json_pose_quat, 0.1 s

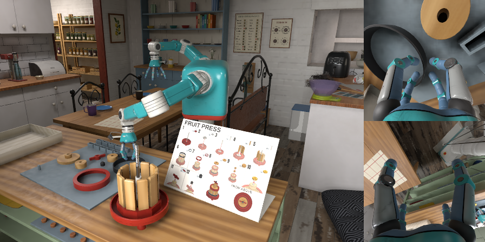R 394 -280 318, 0 0 -100, 0 100 0, 126, tips 0 -73 123, 72 0 123, 0 72 123, -72 0 123. L 350 429 30, -8 22 -97, 90 -41 -17, 32, tips 0 23 123, 23 0 123, 0 -23 123, -23 0 123. Base. Camera -121 1615 632, 16 -94 -31, -99 -17 0
{"right": {"position": [0.394, -0.280, 0.318], "rotation": [0.001, 0.000, -1.000, 0.000], "gripper": 0.126, "thumb": [0.000, -0.073, 0.123], "index": [0.072, 0.000, 0.123], "middle": [0.000, 0.072, 0.123], "ring": [-0.072, 0.000, 0.123]}, "left": {"position": [0.350, 0.429, 0.030], "rotation": [0.117, -0.840, -0.530, -0.026], "gripper": 0.032, "thumb": [0.000, 0.023, 0.123], "index": [0.023, 0.000, 0.123], "middle": [0.000, -0.023, 0.123], "ring": [-0.023, 0.000, 0.123]}, "base": [0.000, 0.000, 0.000]}

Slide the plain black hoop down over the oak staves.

{"right": {"position": [0.393, -0.280, 0.319]}, "left": {"position": [0.350, 0.429, 0.029], "rotation": [0.116, -0.840, -0.529, -0.027], "gripper": 0.030, "thumb": [0.000, 0.020, 0.123], "index": [0.021, 0.000, 0.123], "middle": [0.000, -0.021, 0.123], "ring": [-0.020, 0.000, 0.123]}}
